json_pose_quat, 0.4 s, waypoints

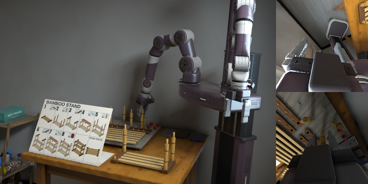R 185 -524 122, 6 -20 -98, -96 -27 0, 40. L 193 353 333, 1 1 -100, 1 -100 -1, 94. Base. Camera 1201 1410 695, -44 -87 -19, -89 44 5
{"right": {"position": [0.185, -0.524, 0.122], "rotation": [0.062, 0.793, -0.600, 0.084], "gripper": 0.040}, "left": {"position": [0.193, 0.353, 0.333], "rotation": [0.004, -1.000, -0.004, -0.003], "gripper": 0.094}, "base": [0.000, 0.000, 0.000]}

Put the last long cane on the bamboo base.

{"right": {"position": [0.185, -0.524, 0.123], "rotation": [0.063, 0.793, -0.600, 0.084], "gripper": 0.001}, "left": {"rotation": [0.003, -1.000, -0.004, -0.003]}}
